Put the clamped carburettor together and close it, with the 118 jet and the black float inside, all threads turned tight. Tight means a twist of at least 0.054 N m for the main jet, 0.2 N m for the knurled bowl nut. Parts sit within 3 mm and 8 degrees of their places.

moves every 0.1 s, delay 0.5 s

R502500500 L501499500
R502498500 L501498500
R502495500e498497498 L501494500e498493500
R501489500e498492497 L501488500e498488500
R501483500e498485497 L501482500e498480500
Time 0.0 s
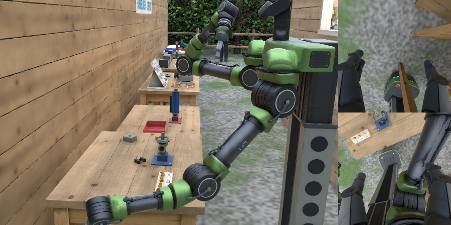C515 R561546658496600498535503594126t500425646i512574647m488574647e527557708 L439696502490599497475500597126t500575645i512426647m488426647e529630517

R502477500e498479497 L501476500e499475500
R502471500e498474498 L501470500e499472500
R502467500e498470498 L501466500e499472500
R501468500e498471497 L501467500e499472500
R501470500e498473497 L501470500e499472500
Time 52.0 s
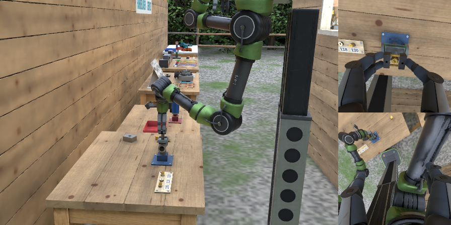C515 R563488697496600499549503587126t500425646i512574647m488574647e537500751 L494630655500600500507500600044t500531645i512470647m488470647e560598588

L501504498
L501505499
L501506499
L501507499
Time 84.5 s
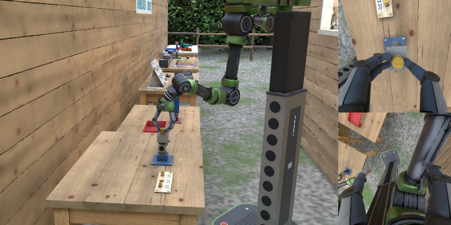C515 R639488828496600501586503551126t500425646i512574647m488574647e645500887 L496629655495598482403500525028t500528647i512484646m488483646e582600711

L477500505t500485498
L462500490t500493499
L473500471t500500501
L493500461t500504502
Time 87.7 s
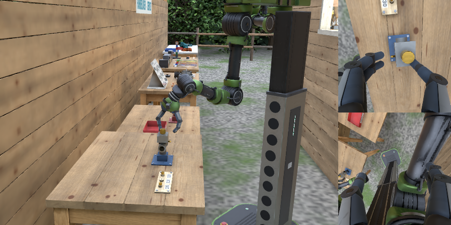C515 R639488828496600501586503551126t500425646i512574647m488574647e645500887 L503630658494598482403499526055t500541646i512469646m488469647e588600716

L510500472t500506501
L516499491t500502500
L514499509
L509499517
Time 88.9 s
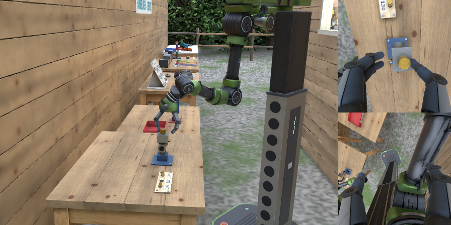C515 R639488827496600501586503551126t500425646i512574647m488574647e645500887 L500630655494598481403499525055t500541646i512469646m488469647e586600714

L466501488t500505501
L479501484t500507501
L492500487
L500499492
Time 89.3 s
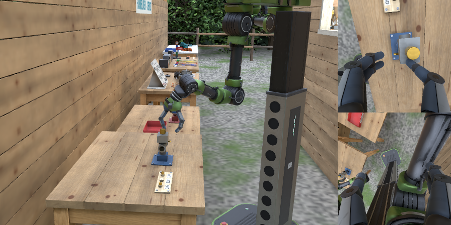C515 R640488828496600501586503551126t500425646i512574647m488574647e645500887 L504630659495598482403499526044t500530645i512469646m488469647e588600716

hold
hold
hold
hold
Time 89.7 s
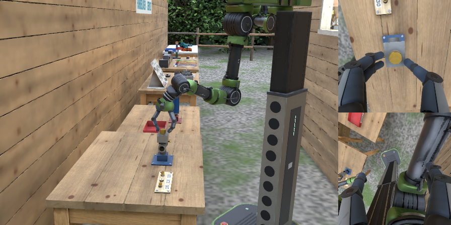C515 R639488827496600501586503551126t500425646i512574647m488574647e645501887 L494630656495598482403500525044t500531645i512469646m488469647e581599710

hold
hold
L501500499
L501500499
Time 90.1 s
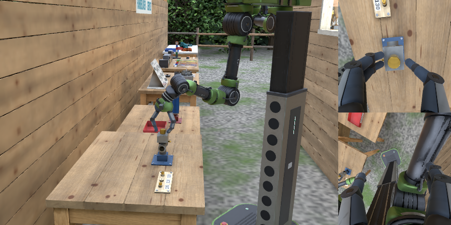C515 R640488827496600501586503551126t500425646i512574647m488574647e645500887 L494630655495598482403500525046t500532645i512469646m488469647e580599710

hold
hold
hold
L507500485
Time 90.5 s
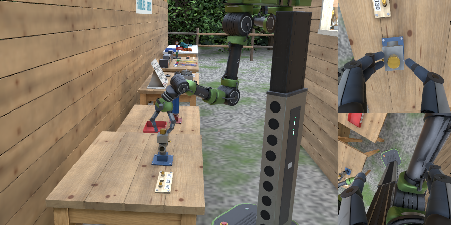C515 R639488828496600501586503551126t500425646i512574647m488574647e645500887 L494630655495598482403500525046t500532645i512469646m488469647e581599710

L514499474
L517499480
L517499496
L512499511
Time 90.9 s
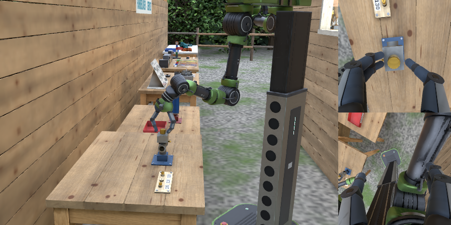C515 R640488827496600501586503551126t500425646i512574647m488574647e645500887 L494630655495598482403500525046t500532645i512469646m488469647e580599710

L508499517
L508500519
L513500517t500494499
L521500511t500492499
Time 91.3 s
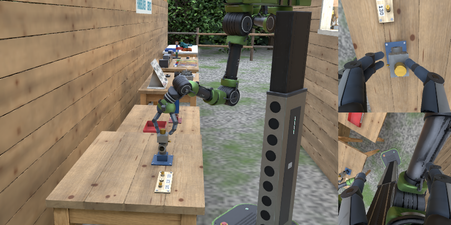C515 R639488827496600501586503551126t500425646i512574647m488574647e645500887 L498630650495598482403500525046t500532645i512469646m488469647e581599709

L524500506t500489499
L515500510500500499500t500486499
L499500514t500484498
L476500504t500485498
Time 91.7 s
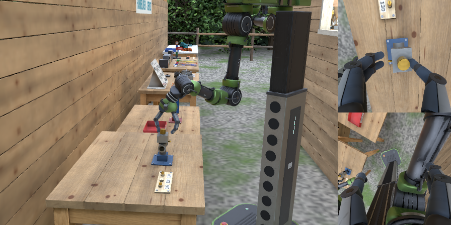C515 R639488827496600501586503551126t500425646i512574647m488574647e645500887 L499630655494598481403499525054t500540646i512469646m488469647e584600713

L462500489t500497499
L472500471t500504501
L493500461t500507501
L510500472
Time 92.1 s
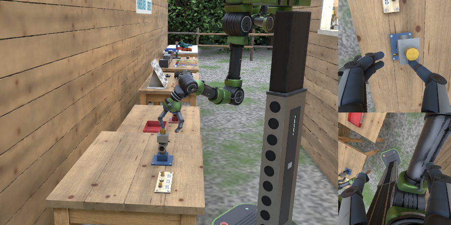C515 R640488828496600501586503551126t500425646i512574647m488574647e645500887 L504630659495598482403500526045t500531645i512469646m488469647e588600716

L516499492
L513499509
L509499518
L509500519t500498500
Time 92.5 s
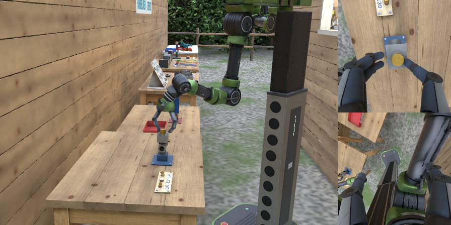C515 R639488828496600501586503551126t500425646i512574647m488574647e645501887 L496630653496598482403500525044t500530645i512469646m488469647e580599710

L513500518t500494500
L520500511t500491499
L524500506t500488499
L515500510t500486498
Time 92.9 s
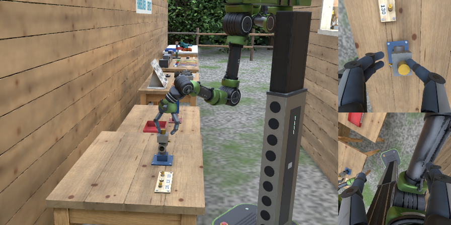C515 R639488827496600501586503551126t500425646i512574647m488574647e645500887 L499630651495598481403500525050t500536646i512469646m488469647e582600710

L500500514t500483498
L476500504t500485498
L462500490t500497500
L472501471t500504501
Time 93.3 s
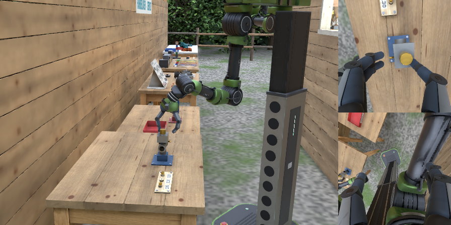C515 R639488828496600501586503551126t500425646i512574647m488574647e645500887 L501630657495598482403500525056t500542646i512469646m488469647e585600714

L492500460t500507501
L510500471t500506501
L516499491t500503500
L514499509
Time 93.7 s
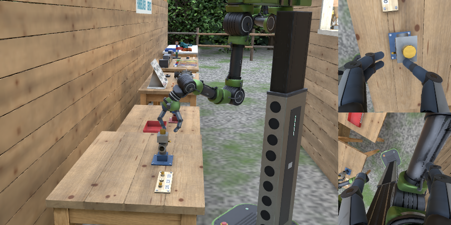C515 R640488827496600501586503551126t500425646i512574647m488574647e645500887 L499630659495598482403500525039t500525644i512469646m488469647e585600713

L509499518
L508499520
L513500519t500494499
L520500512t500491499
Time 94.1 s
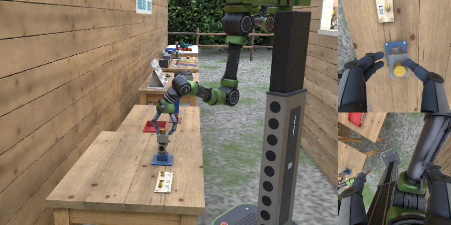C515 R639488827496600501586503551126t500425646i512574647m488574647e645501887 L497630650496598482403500525046t500532646i512469646m488469647e580599709

L524500506t500488499
L515500510t500486499
L500500514t500483498
L477500504t500485498
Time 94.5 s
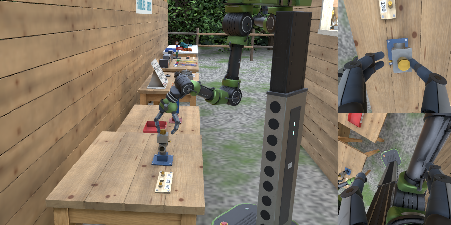C515 R639488827496600501586503551126t500425646i512574647m488574647e645500887 L500630655495598481403500525054t500540646i512469646m488469647e584600713

L462500489t500497500
L472500471t500504501
L492500461t500508501
L510500472
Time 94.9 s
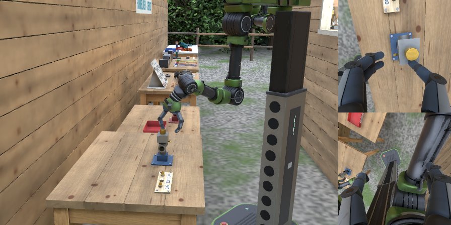C515 R640488828496600501586503551126t500425646i512574647m488574647e645500887 L504630659495598481403500526044t500531645i512469646m488469647e588600716

L516499491
L513499509t500501500
L509499517
L508500519t500498500
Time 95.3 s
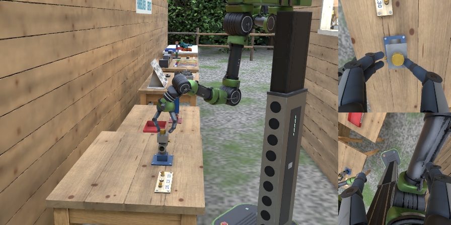C515 R640488828496600501586503551126t500425646i512574647m488574647e645500887 L496630655495598481403500525042t500528645i512469646m488469647e582600711

L513500518
L520500512t500491499
L524500507t500488499
L515500510t500486499
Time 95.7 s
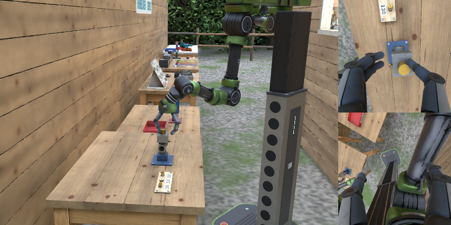C515 R640488827496600502586503551126t500425646i512574647m488574647e645500887 L499630651495598481403500525051t500537646i512469646m488469647e582600711

L500500515t500483498
L478500508t500484498
L463500498t500496499
L466501488t500504501
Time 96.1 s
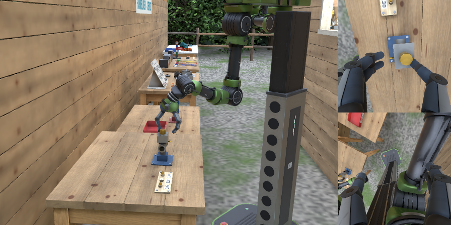C515 R639488828496600501586503551126t500425646i512574647m488574647e645500887 L502630657495598482403500526056t500542646i512469646m488469647e587600715

L479501484t500507501
L493500487
hold
hold
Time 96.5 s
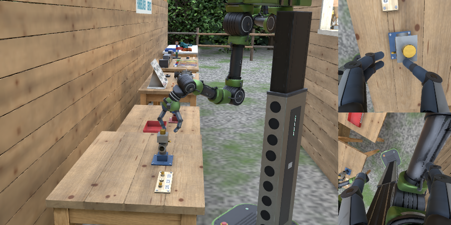C515 R640488827496600501586503551126t500425646i512574647m488574647e645500887 L501630660495598481403500525039t500525644i512469646m488469647e588600715

hold
hold
hold
L507501485500497500500
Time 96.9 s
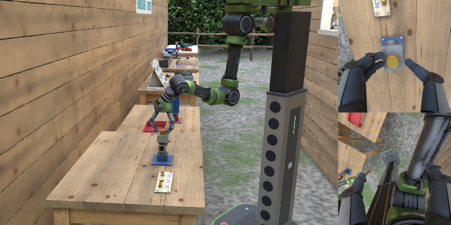C515 R639488827496600501586503551126t500425646i512574647m488574647e645500887 L494631655496598482403500525045t500532645i512469646m488469647e580599710

L514500475500494500500
L518500481500492501500
L517499497500491501500
L511500512500491500500
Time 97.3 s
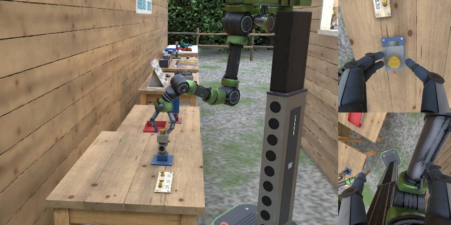C515 R640488827496600501586503551126t500425646i512574647m488574647e645500887 L494630655495598482403500525046t500532645i512469646m488469647e580599710

L506499519500491500500
L506500522500491500500
L510500522500491500500t500495499
L518500517500491499500t500492499
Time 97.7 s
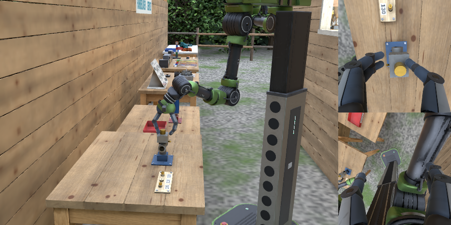C515 R639488827496600501586503551126t500425646i512574647m488574647e645500887 L498631650496598481402499518046t500532645i512469646m488469647e582600710

L521500513500491499500t500490499
L510500515500491499500t500487499
L493500515500490500500t500484498
L475500503500490500500t500485498
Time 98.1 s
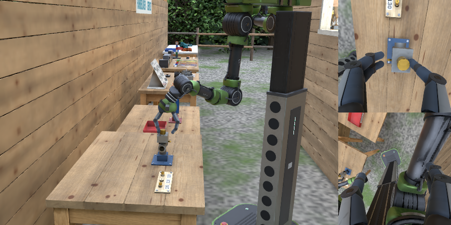C515 R639488827496600501586503551126t500425646i512574647m488574647e645500887 L499631656498598481400499507053t500540646i512469646m488469647e586600714

L464500488501490500500t500495499
L471501479500491500500t500503501
L485501478500491500500t500506501
L497500485
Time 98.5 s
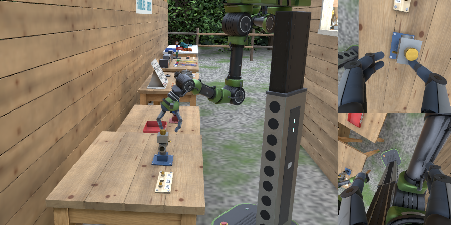C515 R639488828496600501586503551126t500425646i512574647m488574647e645500887 L503631661500598480400500499050t500536646i512469646m488469647e589600717

L502499492
hold
hold
hold
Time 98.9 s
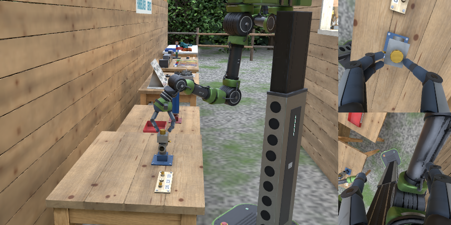C515 R639488827496600501586503551126t500425646i512574647m488574647e645501887 L493631657503598481401500487044t500529645i512469646m488469647e581600712

hold
Lt500495500i500505500m500505500
hold
Li500505500m500501500
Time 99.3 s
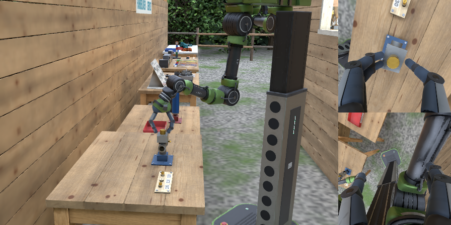C515 R640488828496600501586503551126t500425646i512574647m488574647e645500887 L494631655503598481401500484046t500532645i512469646m488469647e580599711

Lt500496500i500505500
Lt500496500i500505500
Lt500496500i500505500
Lt500496500i500505500
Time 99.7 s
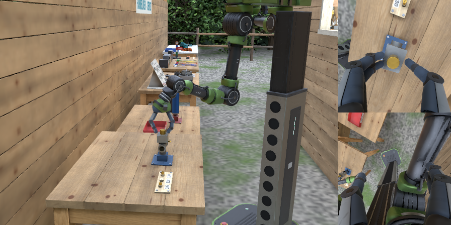C515 R639488828496600501586503551126t500425646i512574647m488574647e645500887 L494631655503598481401500484041t500528645i512472646m488469647e581599711

Lt500496500i500505500
Lt500496500i500505500
Lt500496500i500505500
Lt500496501i500499500
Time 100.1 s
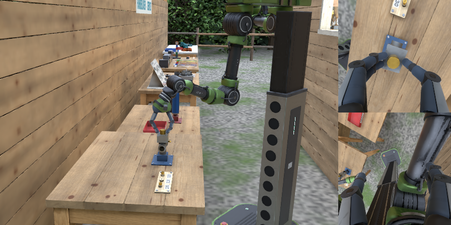C515 R640488828496600501586503551126t500425646i512574647m488574647e645500887 L494631655503598481401500484034t500524645i512477646m488469647e581599711

Lt500498501i500499500
Lt500493497i500507497m500507498
Lt500488494i500513496m500512497
Li500511497m500510498
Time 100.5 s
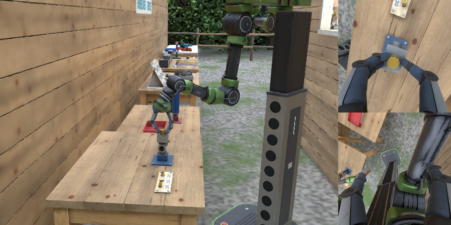C515 R640488828496600501586503551126t500425646i512574647m488574647e645500887 L494631655503598481401500484027t500520645i512482647m488469647e581599711

Lt500489495i500511496
L502499500500503500500t500487495i500514495m500505499
L502499500500510500500t500485493i500516494m500507498
L502499500500516500500t500482492i500517493m500509497
L502499500501520500500t500480490i500519492m500511496
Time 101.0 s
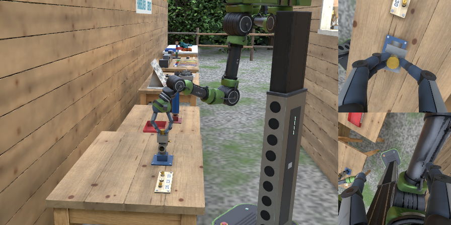C515 R639488827496600501586503551126t500425646i512574647m488574647e645500887 L493631655503598481401500484020t500516645i512483646m488475645e580599711

L503499500501522500500t500478489i500521492m500513496
L503498501500523500500
L503498501500523501500i500520492
L503498501500523501500
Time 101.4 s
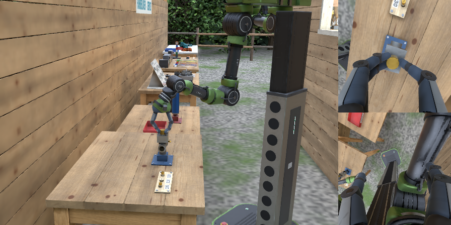C515 R639488827496600501586503551126t500425646i512574647m488574647e645500887 L493631655502598481401500490017t500516644i512484646m488479645e581599711

L503499500500523501500
L503499500500523500500
L503498500500520500500
hold
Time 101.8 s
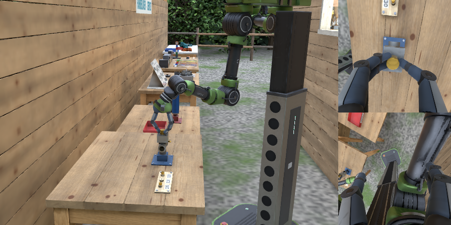C515 R639488827496600501586503551126t500425646i512574647m488574647e645500887 L493631655498598481401500513016t500515644i512485646m488480645e581599710

hold
hold
hold
hold
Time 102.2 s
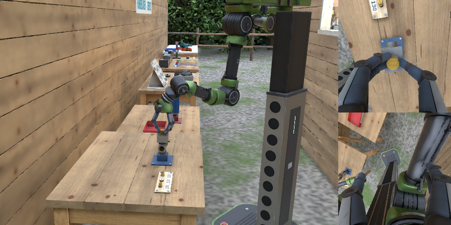C515 R639488827496600501586503551126t500425646i512574647m488574647e645500887 L493631655493598482406500534016t500515644i512485646m488480645e580599710

L503499500500508500500
L503499500500515500500
L504499500500520500500
L504499500500521500500
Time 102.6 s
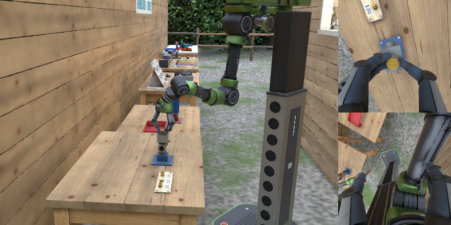C515 R639488827496600501586503551126t500425646i512574647m488574647e645500887 L493631655492598483410500543016t500516644i512485646m488480645e579599709

L504498500500516500500
L503498499501510500500
hold
hold
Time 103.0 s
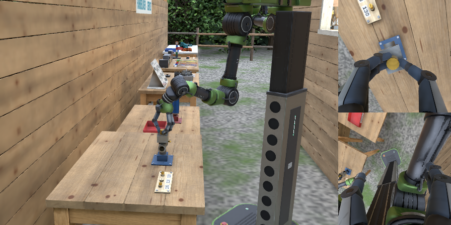C515 R639488827496600501586503551126t500425646i512574647m488574647e645500887 L493631655490598483414500551016t500515644i512485646m488480644e579599708

hold
hold
Lt500489495i500510496m500506498
Lt500499500i500501500m500501500
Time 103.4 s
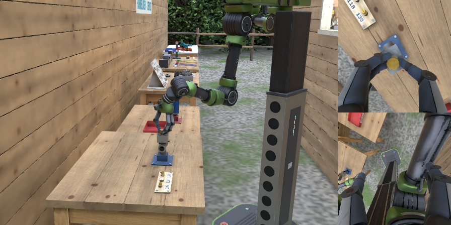C515 R639488827496600501586503551126t500425646i512574647m488574647e645500887 L493631655488598486423500564015t500516644i512486646m488480644e577599706

L503497499t500501500i500499500m500498500
Lt500502500i500497500m500497500
L502497500t500502499i500496499m500496500
L502497500t500508500i500488500m500491501
Lt500511500i500487500m500491501
Lt500509501i500490501m500495502
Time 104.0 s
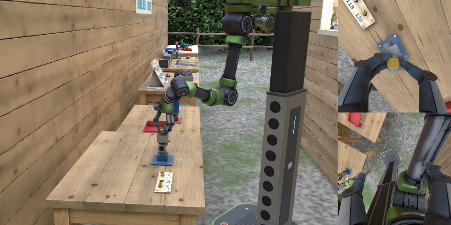C515 R639488827496600501586503551126t500425646i512574647m488574647e645500887 L494631655488598486424500565018t500518645i512485646m488480645e577599706

Lm500499501
Li500499500
hold
hold
